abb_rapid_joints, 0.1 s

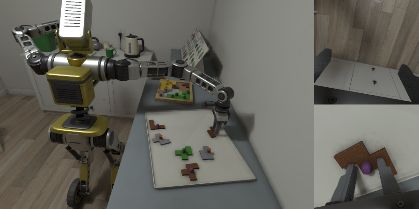R joints 90 70 97 65 87 84 134, -57 -725 26, 0 0 -100, 100 2 0, 34. L joints 116 48 -102 90 -73 98 -138, 469 254 195, 0 0 -100, 0 100 0, 110. Torso joints 365. Base. Camera -833 -462 644, 84 5 -54, 9 -99 4
T_ROB_R: MoveAbsJ [90.2,70.3,97.0,65.2,87.0,83.5,133.5], vmax, fine, tool0;
T_ROB_R: g_MoveTo 34.5;
T_ROB_L: MoveAbsJ [116.0,47.8,-101.7,90.3,-72.7,97.7,-138.1], vmax, fine, tool0;
T_ROB_L: g_MoveTo 110.0;
Set_torso [364.7];
Set_base [0.0,0.0,0.0];

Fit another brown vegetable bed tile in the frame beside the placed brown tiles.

T_ROB_R: g_MoveTo 0.5;
Set_base [-0.1,0.0,0.0];
